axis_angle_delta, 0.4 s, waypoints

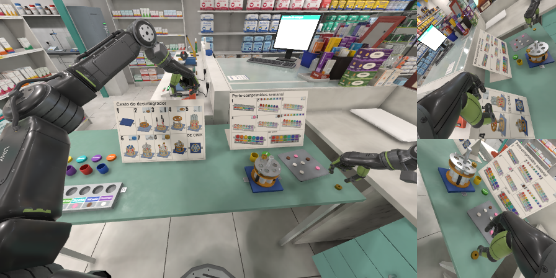R 523 -439 81, 0 1 -100, 65 76 0, 22, tips 15 21 124, 15 73 125, 6 43 74, -10 40 66, -22 39 60. L 603 199 323, 0 0 -100, -64 77 0, 16, tips 17 -25 107, 17 -69 108, 7 -44 74, -10 -41 66, -21 -39 60. Base. Camera 107 14 554, 74 14 -65, 19 -98 0

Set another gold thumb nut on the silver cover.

right position: -0.2 -3.6 -3.7; rotation: -0.04 0.02 -1.00 4.7; gripper: 2.2; thumb: 0.0 0.0 0.0; index: 0.0 0.0 0.0; middle: 0.0 0.0 0.0; ring: 0.0 0.0 0.0; little: 0.0 0.0 -0.1
left position: 0.1 0.0 -0.1; rotation: -0.36 0.82 0.45 0.1; gripper: 1.6; thumb: -0.1 0.0 0.0; index: 0.0 0.1 0.0; middle: 0.0 0.0 -0.1; ring: 0.0 0.0 0.0; little: 0.0 0.0 0.0
base: 0.0 0.0 0.0
